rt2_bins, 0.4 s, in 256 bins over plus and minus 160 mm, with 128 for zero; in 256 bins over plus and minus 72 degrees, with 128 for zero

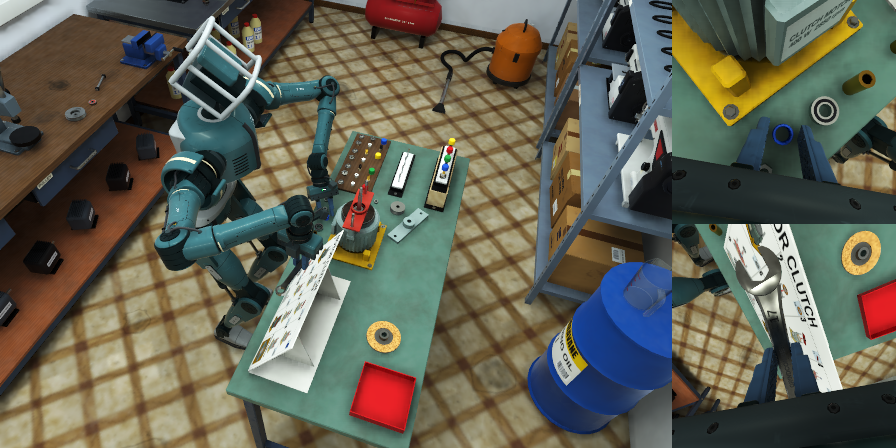R 430 -346 1101, 0 0 -100, 98 -20 0, 17. L 366 116 786, 31 -39 -87, -79 -62 0, 33. Base. Camera 699 -1061 2150, -16 63 -76, 96 29 4

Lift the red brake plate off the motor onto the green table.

0 128 128 128 128 128 128 255 136 127 175 129 129 132 178 128 128 128
